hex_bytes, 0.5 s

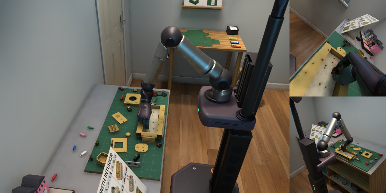R 15 949 1046, 0 100 -2, -16 -2 -99, 8, tips 15 30 124, 16 61 126, 6 45 63, -10 43 56, -22 42 50. Base. Camera 1010, 0 58 82, 100 0 0

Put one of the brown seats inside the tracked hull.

80180181F800800800ED87FE72483E7DE8E784D800800800800800800800800800800800800
